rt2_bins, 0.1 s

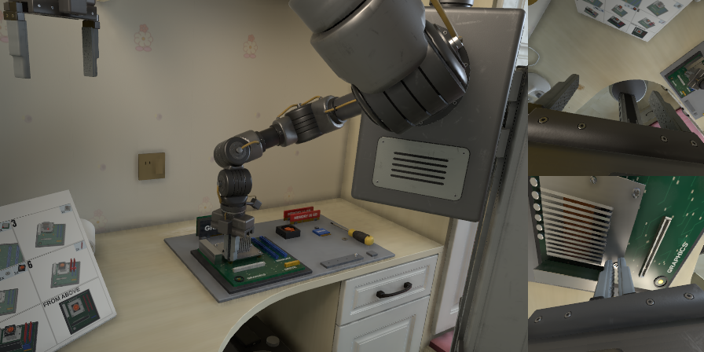R 508 -184 812, 0 0 -100, -99 12 0, 8. L 555 310 1307, 0 0 -100, 0 -100 0, 110. Base. Camera 9 787 1351, 38 -88 -27, -91 -41 7

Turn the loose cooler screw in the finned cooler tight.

0 128 128 128 128 128 112 255 128 128 128 128 128 128 0 128 128 128
